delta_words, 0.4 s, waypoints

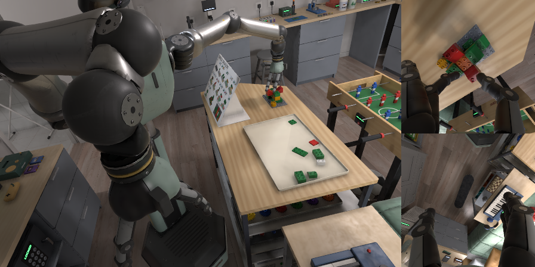R -120 347 215, 0 100 0, 72 0 69, 126, tips 0 -75 145, 23 74 147, 0 74 147, -23 74 147. L 335 722 1332, -1 100 -1, 58 1 81, 32, tips 0 26 145, 23 -98 133, 0 -24 147, -23 -102 130. Base. Camera 1631, -11 60 79, 99 17 0

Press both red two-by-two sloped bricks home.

R right 0 tipaway 0 L left 9 down 2 near 1 cw 25 open 1t500500500i500498498m500500500r500499499 B500500500
